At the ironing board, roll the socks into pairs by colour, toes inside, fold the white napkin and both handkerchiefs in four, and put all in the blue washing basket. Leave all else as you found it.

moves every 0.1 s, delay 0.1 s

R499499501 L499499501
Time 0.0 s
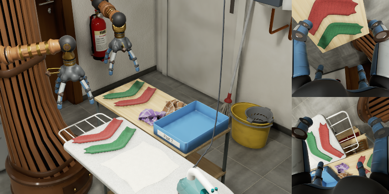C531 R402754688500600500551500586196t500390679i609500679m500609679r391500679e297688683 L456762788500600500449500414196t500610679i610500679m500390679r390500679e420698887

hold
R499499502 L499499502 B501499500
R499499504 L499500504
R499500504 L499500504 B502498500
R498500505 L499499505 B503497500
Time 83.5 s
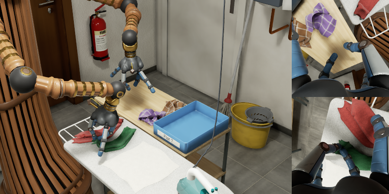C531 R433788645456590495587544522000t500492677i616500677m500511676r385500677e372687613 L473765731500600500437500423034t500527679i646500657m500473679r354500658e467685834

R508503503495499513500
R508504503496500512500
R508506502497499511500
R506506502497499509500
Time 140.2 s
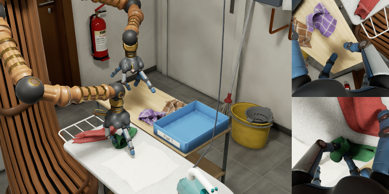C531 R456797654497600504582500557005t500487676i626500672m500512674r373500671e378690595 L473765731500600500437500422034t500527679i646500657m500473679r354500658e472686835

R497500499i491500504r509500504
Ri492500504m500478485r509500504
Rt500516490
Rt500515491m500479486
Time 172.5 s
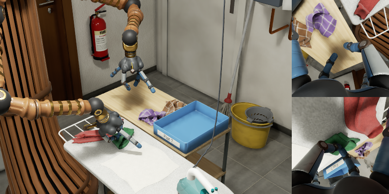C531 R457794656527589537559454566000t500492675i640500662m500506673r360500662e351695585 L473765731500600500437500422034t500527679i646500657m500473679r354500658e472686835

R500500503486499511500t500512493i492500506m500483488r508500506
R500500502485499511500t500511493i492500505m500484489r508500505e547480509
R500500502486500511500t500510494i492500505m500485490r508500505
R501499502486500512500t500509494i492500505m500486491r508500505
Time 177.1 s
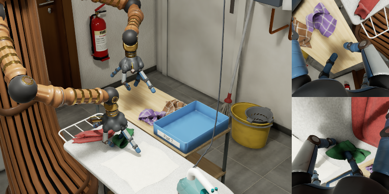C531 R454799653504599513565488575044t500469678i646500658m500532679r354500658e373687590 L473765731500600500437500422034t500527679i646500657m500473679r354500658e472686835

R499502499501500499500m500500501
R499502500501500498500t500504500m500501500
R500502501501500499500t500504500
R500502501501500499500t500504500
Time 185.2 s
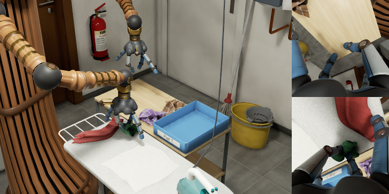C531 R463788666494600498563505577006t500501676i616500677m501526676r384500677e395680602 L478763778500600500437500422034t500527679i646500657m500473679r354500658e443670874

hold
hold
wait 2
L498499499
L497498498
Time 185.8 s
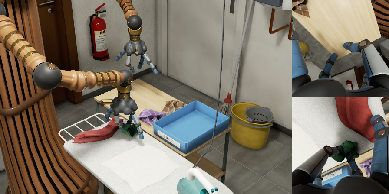C531 R463789666494600498563505577006t500501676i616500677m501526676r384500677e395680602 L478763778500600500437500422034t500527679i646500657m500473679r354500658e443670874

hold
hold
hold
R499500500499500501500
R500500501497500502500
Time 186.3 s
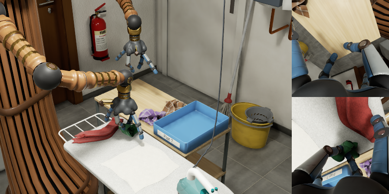C531 R463789666494600498563506577006t500501676i616500677m501526676r384500677e395680603 L478762777500600500437500423034t500527679i646500657m500473679r354500658e444670873

R501501502495499504500
R501502503493499506500
R502503505490499507500
R503504505489499508500t500519486
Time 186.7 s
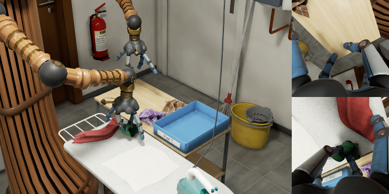C531 R464790667486598489562517577006t500500676i616500677m501526676r384500677e404679611 L478762777500600500437500422034t500527679i646500657m500473679r354500658e444670873

R503504506489499509500
R502504506489498509500e528500542
R503504506488498508500
R504503507488499508500
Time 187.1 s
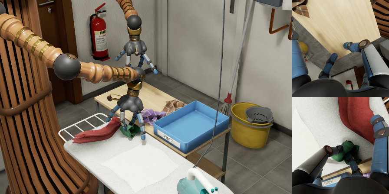C531 R465792669473593473556538574006t500500676i616500677m500525676r384500677e415679628 L478762777500600500437500422034t500527679i646500657m500473679r354500658e444670873

R504504508489499508500
R504504508489498508500
R504503508489498507500
R503502507491499505500
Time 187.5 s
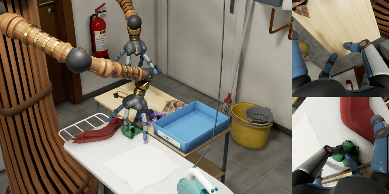C531 R467793672463583458549556567006t500500676i616500677m500525675r384500677e422683649 L478762777500600500437500422034t500527679i646500657m500473679r354500658e444670873

R501502505494499503500
R500500502496499502500
R500500500
hold
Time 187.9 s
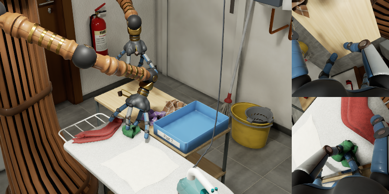C531 R469794673459577451545564562005t500500677i616500677m500525675r384500677e424685658 L478762777500600500437500422034t500527679i646500657m500473679r354500658e444670873

hold
hold
hold
R499499500t500516488i503500498m500476487r497500498
R499500501501500499500t500501495i514500492m500485494r486500492
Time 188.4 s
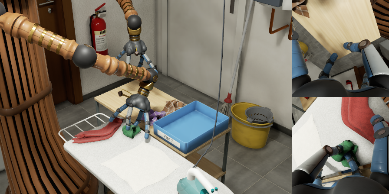C531 R469794673459577451545564562006t500499677i616500677m500524675r384500677e424685658 L478762777500600500437500422034t500527679i646500657m500473679r354500658e444670873

R500500503503500498500t500480503i524500485m500496501r476500485
R502500503504500497500i521500487m500501504r479500487
R503501504504500497500t500480502i515500490m500504505r485500490
R502501505505501497500t500487500i509500493r491500493
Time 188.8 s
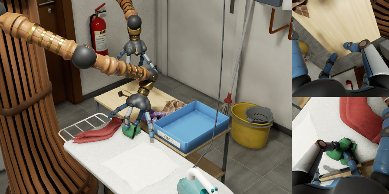C531 R470795675462580454547559565025t500479679i640500663m500523678r361500663e423685655 L478762777500600500437500422034t500527679i646500657m500473679r354500658e444670873

R502500505505501496500t500495500i506500495m500502501r493500495e500496494
R502500504505500496500t500501500
R502500504506500495500i502500498
R501500503508500494500m499502500
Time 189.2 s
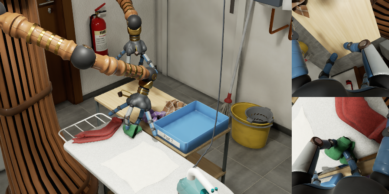C531 R472796678467586461551551569030t500475679i645500658m500524679r354500658e422683650 L478762777500600500437500422034t500527679i646500657m500473679r354500658e444670873

R501500502510500493500
R501500501511501492500
R501499502512501491500m500502501
R500499502513501491500m500502501e486499468
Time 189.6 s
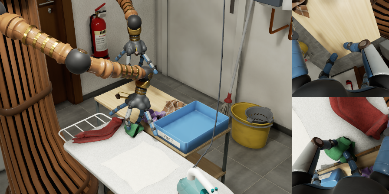C531 R474796679478594476556533576030t500475679i646500658m500524679r355500659e417682636 L478762777500600500437500422034t500527679i646500657m500473679r354500658e444670873

R499499501512501491500
R498499500512501491500m500501500
R498499499512500492500m500499500
R498499498512500492500 L499499500
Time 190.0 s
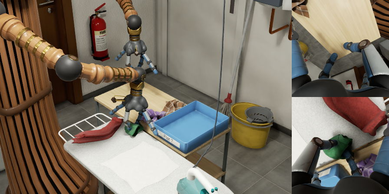C531 R474796680490599493560512579031t500475679i646500658m500526679r355500659e409683622 L478762777500600500437500422034t500527679i646500657m500473679r354500658e444670873

R498499498512501491500
R497498498512501491500e474508472
R497497498513500491500
R497497498513500491500
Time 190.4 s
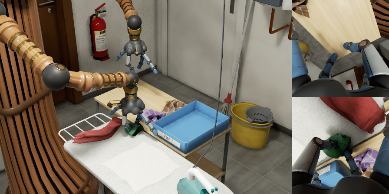C531 R474795680504599511561489579030t500475679i646500658m500524679r355500659e397687609 L478762777500600500437500422034t500527679i646500657m500473679r354500658e444670874

R497497497512501491500t500500499
R496497498512501492500
R497496498511501492500e474510485
R498496497509501493500e477508488
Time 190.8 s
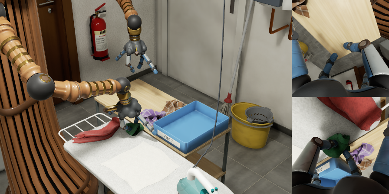C531 R474794680517595527559468574030t500475678i646500658m500524679r355500659e384692600 L478762777500600500437500422034t500527679i646500657m500473679r354500658e443670874

R497498498506500495500
R497499499504500497500t500500501
hold
hold
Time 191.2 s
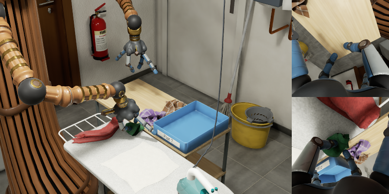C531 R474793679522592533557460572030t500475679i646500658m500524679r355500659e378694598 L478762777500600500437500422034t500527679i646500657m500473679r354500658e443670874

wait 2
R499499499
R499497500
R499494500498500501500
R499492501497500502500
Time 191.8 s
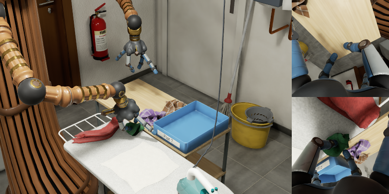C531 R474793679521592533557461572030t500475679i646500658m500524679r355500659e379693598 L478762777500600500437500422034t500527679i646500657m500473679r354500658e444670873

R499491501497500503500
R499490500496499503500
R499490499496499503500
R498490499497500503500
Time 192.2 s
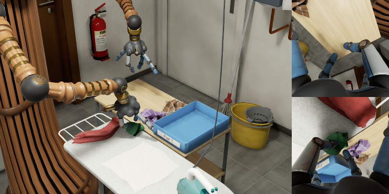C531 R474789680517595528558467575030t500475679i646500658m500524679r355500659e384689599 L478762778500600500437500422034t500527679i646500657m500473679r354500658e444670873

R498490498497500502500
R497491497496500502500
R496492496496500502500
R495491495497500502500
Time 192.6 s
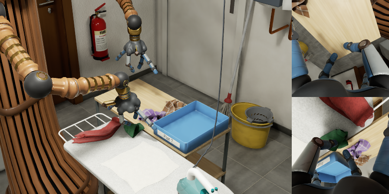C531 R473785678514596523559474576030t500475679i646500658m500524679r355500659e386686599 L478762777500600500437500422034t500527679i646500657m500473679r354500658e444670873

R495492495498500503500e506490499
R495494495498500502500
R496496496498500501500
R497497497499500501500
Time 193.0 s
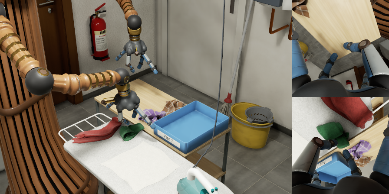C531 R471782676511598519560478577030t500475679i646500658m500524679r355500659e388682598 L478762777500600500437500422034t500527679i646500657m500473679r354500658e444670873

hold
hold
hold
hold
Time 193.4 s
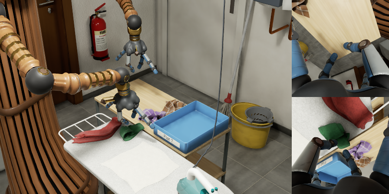C531 R471782676510598519560479577030t500475679i646500658m500524679r355500659e388682598 L478762777500600500437500422034t500527679i646500657m500473679r354500658e444670874

hold
hold
R497499499 B500500501
R495499497 B502499504
R493499495500501500500 B504498508
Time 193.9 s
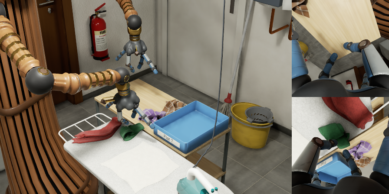C531 R471782676510598519560479577030t500475679i646500658m500524679r355500659e388682597 L478762778500600500437500422034t500527679i646500657m500473679r354500658e443670874

R491499494500503500500 B505497511
R489500492500503500500 B506496514
R486500490500503500500 B507496518
R485499490500504500500 B508496520
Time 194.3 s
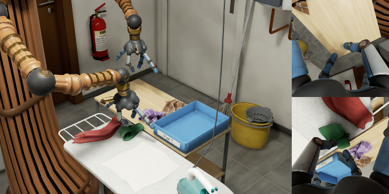C531 R471782675510598519560479577030t500475679i646500658m500524679r355500659e391683593 L478762781500600500440500420034t500527679i646500657m500473679r354500658e439670876

R484499490500504500500 B509495520
R484499490500504500500e489498491 B509495520
R485500489500504500500 B508495520
R487499491500504500500 B508495519
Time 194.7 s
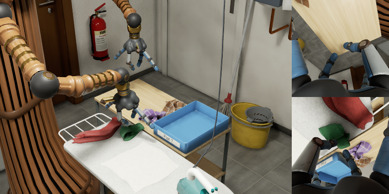C531 R471782676510598519560479577030t500475679i646500658m500524679r355500659e396682588 L477762786500600500445500416034t500527679i646500657m500473679r354500658e432670878

R487499493500503500500 B507496516
R490500493500502500500 B506497513
R492500495500502501500 B504498510
R495499497 B502499506
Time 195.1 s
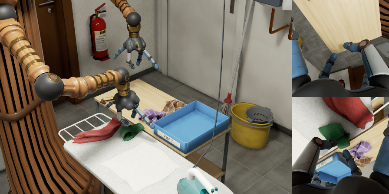C531 R471782676510598519560479577030t500475679i646500658m500524679r355500659e400683586 L477762789500600500449500414034t500527679i646500657m500473679r354500658e428670879

hold
hold
hold
hold
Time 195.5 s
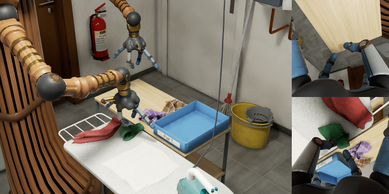C531 R471782676510598519560479577030t500475679i646500658m500524679r355500659e401683586 L476762790500600500450500414034t500527679i646500657m500473679r354500658e428670880

hold
L499501499
R498498500e501502500 L498504500e502505499
R498498500e502505499 L498508500e502510499
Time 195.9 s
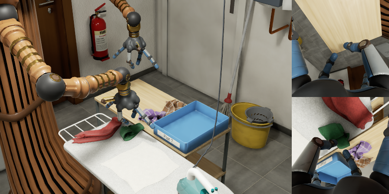C531 R471782676509598519560479577030t500475679i646500658m500524679r355500659e401683585 L477763790500600500450500414034t500527679i646500657m500473679r354500658e428671880

Re502507498 L499511500e502514499
Re502507498 L499514499e503516499
R499499499e502508497 L499516499e503518499
Re502509497 L498517499e502519499
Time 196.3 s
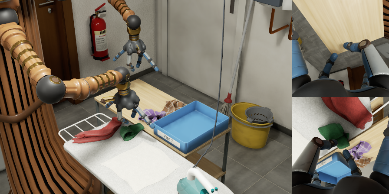C531 R471782676510598519560479577030t500475679i646500658m500524679r355500659e401686584 L477769790500600500450500414034t500527679i646500657m500473679r354500658e428678880

Re502509498 L498517500e502519499
Re503508498 L499516500e502518499
R499500500e503508499 L499514499e503516499
R499500500e502507499 L499510499e503512499
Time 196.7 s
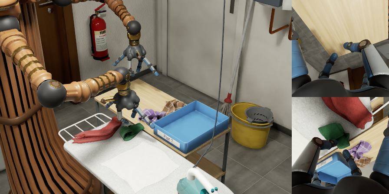C531 R471782676510598519560479577030t500475679i646500658m500524679r355500659e401690582 L477777790500600500450500414034t500527679i646500657m500473679r354500658e428685880

Re501505500 L498507499e502508499
Le502505499
hold
L499500500
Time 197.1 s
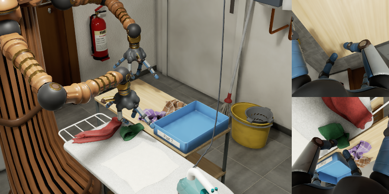C531 R471782676509598519560479577030t500475679i646500658m500524679r355500659e402691582 L476780790500600500450500414034t500527679i646500657m500473679r354500658e428688880

hold
hold
R497500498m500501500
R496500496499501500500t500494500m500507500
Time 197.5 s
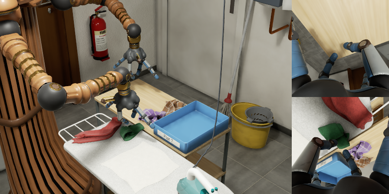C531 R471782676509598519560479577030t500475679i646500658m500524679r355500659e401691582 L477780790500600500450500414034t500527679i646500657m500473679r354500658e428688880

R494501494499503501500
R491502492499504502500
R490503490498504502500
R490504489497505502500
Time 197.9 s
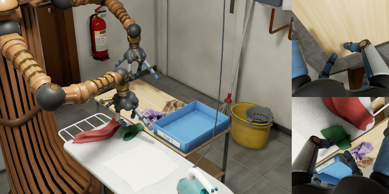C531 R468783673508598517564482575042t500469679i646500658m500531679r355500659e399691581 L477780790500600500450500414034t500527679i646500657m500473679r354500658e428688880

R490505490497505502500
R491506491498505502500e498500499
R492506492498505502500e500499500
R493507493497505502500
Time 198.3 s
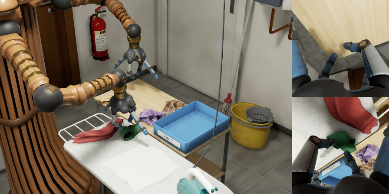C531 R464785669506599512570487570043t500469679i646500658m500531679r355500659e398691580 L477780790500600500450500414034t500527679i646500657m500473679r354500658e428687880

R495507495497505502500
R496507497498505502500
R496509498499503501500
R497510498500501499500
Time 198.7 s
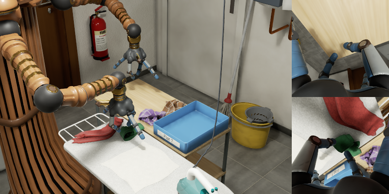C531 R463789667504600509576491565043t500469679i646500658m500531679r355500659e398693581 L477780790500600500450500414034t500527679i646500657m500473679r354500658e428687880

R498511499
R498512499501500499500
R498513499501500499500
R498512499501500499500
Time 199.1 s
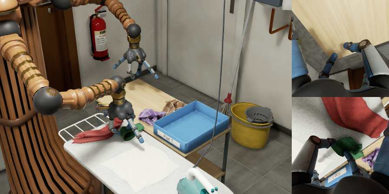C531 R462794667505599509576490565043t500469679i646500658m500531679r355500659e396697581 L476780790500600500450500414034t500527679i646500657m500473679r354500658e428687880

R498511499502500499500
R499509498
R499506499501500500500
R498504500501500500500
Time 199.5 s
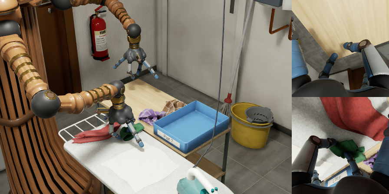C531 R462799667506599511576488564042t500469679i646500658m500531679r355500659e394700581 L476780790500600500450500414034t500527679i646500657m500473679r354500658e428687880

hold
Rm500501501
hold
hold
